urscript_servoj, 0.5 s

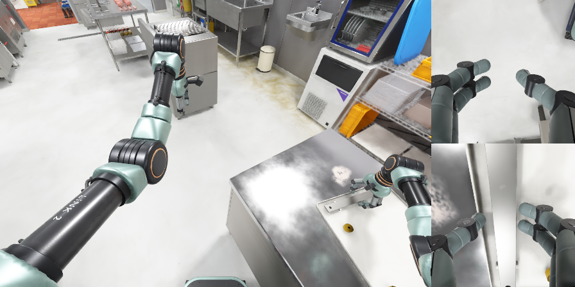R joints 20 43 52 41 -81 138, 455 -607 29, 1 0 -100, -96 -29 -1, 39, tips 0 -30 146, 12 27 146, -12 26 146. L joints 62 -13 57 -8 -110 8, 691 122 323, 17 0 -99, -99 -2 -17, 30, tips 0 24 145, 12 -23 147, -12 -23 147. Torso joints 845. Base. Head 0 49. Camera 133 -1 753, 65 0 -76, 0 -100 0
servoj([0.3535, 0.7528, 0.9039, 0.7120, -1.4056, 2.4039]) # right
rq_move(176) # right
set_thumb([0.000, -0.030, 0.146]) # right
set_index([0.012, 0.027, 0.146]) # right
set_middle([-0.012, 0.026, 0.146]) # right
servoj([1.0894, -0.2222, 0.9914, -0.1421, -1.9150, 0.1465]) # left
rq_move(194) # left
set_thumb([0.000, 0.024, 0.145]) # left
set_index([0.012, -0.023, 0.147]) # left
set_middle([-0.012, -0.023, 0.147]) # left
set_torso([0.845])
set_base([0.000, 0.000, 0.0000])
set_head([-0.0009, 0.8561])

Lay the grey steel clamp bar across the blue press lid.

servoj([0.3663, 0.7470, 0.8830, 0.7003, -1.4092, 2.3943]) # right
rq_move(191) # right
set_thumb([0.000, -0.028, 0.145]) # right
set_index([0.012, 0.018, 0.146]) # right
set_middle([-0.012, 0.019, 0.146]) # right
servoj([1.0937, -0.2223, 0.9826, -0.1415, -1.9113, 0.1479]) # left
